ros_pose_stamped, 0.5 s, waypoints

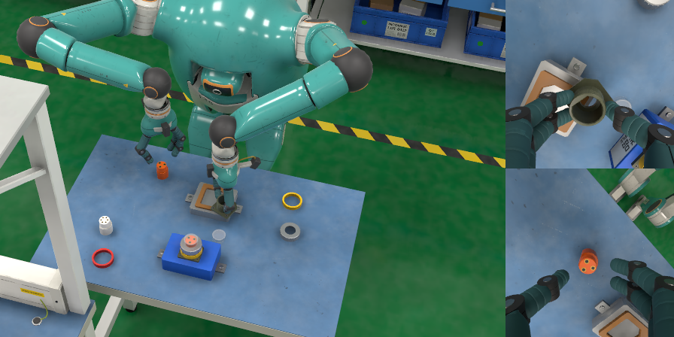R 394 -86 878, 0 0 -100, -73 68 0, 46, tips 0 -32 145, 12 31 146, -12 31 146. L 491 108 868, 0 1 -100, 88 47 1, 32, tips 0 24 145, 12 -25 147, -12 -25 146. Base. Camera 1608 408 2263, -66 -14 -74, -25 97 4
right_pose: {position: {x: 0.3942, y: -0.0860, z: 0.8778}, orientation: {x: 0.398, y: -0.917, z: -0.001, w: 0.002}}
right_gripper: {position: 0.0464}
right_thumb: {thumb_x: 0.0000, thumb_y: -0.0323, thumb_z: 0.1453}
right_index: {index_x: 0.0115, index_y: 0.0312, index_z: 0.1463}
right_middle: {middle_x: -0.0115, middle_y: 0.0312, middle_z: 0.1463}
left_pose: {position: {x: 0.4913, y: 0.1078, z: 0.8685}, orientation: {x: -0.516, y: -0.857, z: -0.005, w: 0.002}}
left_gripper: {position: 0.0317}
left_thumb: {thumb_x: 0.0000, thumb_y: 0.0237, thumb_z: 0.1450}
left_index: {index_x: 0.0115, index_y: -0.0253, index_z: 0.1465}
left_middle: {middle_x: -0.0115, middle_y: -0.0249, middle_z: 0.1463}
base: {forward: 0.0000, left: 0.0000, turn_left: 0.000}

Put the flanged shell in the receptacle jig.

right_pose: {position: {x: 0.3941, y: -0.0860, z: 0.8775}, orientation: {x: 0.398, y: -0.917, z: -0.001, w: 0.002}}
right_gripper: {position: 0.0466}
right_thumb: {thumb_x: 0.0000, thumb_y: -0.0326, thumb_z: 0.1454}
right_index: {index_x: 0.0115, index_y: 0.0316, index_z: 0.1464}
right_middle: {middle_x: -0.0115, middle_y: 0.0316, middle_z: 0.1464}
left_pose: {position: {x: 0.4593, y: 0.0678, z: 0.8686}, orientation: {x: -0.337, y: -0.942, z: -0.002, w: 0.003}}
left_gripper: {position: 0.0169}
left_thumb: {thumb_x: 0.0000, thumb_y: 0.0081, thumb_z: 0.1400}
left_index: {index_x: 0.0115, index_y: -0.0123, index_z: 0.1432}
left_middle: {middle_x: -0.0115, middle_y: -0.0132, middle_z: 0.1433}
